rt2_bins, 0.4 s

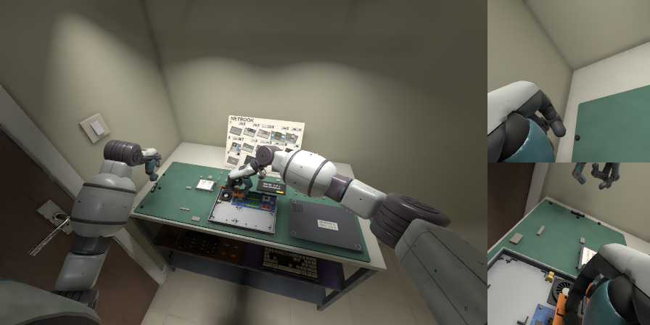R 655 164 61, -14 2 -99, 10 100 0, 0, tips 24 47 133, 29 70 135, 9 56 79. L 624 549 147, 6 3 -100, -90 -43 -7, 32, tips 24 -22 137, 24 -94 138, 9 -55 93. Base. Head 13 41. Camera 131 18 722, 74 17 -65, 22 -98 0

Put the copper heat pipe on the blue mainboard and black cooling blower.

0 133 121 110 128 129 126 255 128 128 128 128 128 128 128 128 128 128 128 128 128 128 128 185 128 128 128 128 128 128 128 128 128 128 128 128 128 128
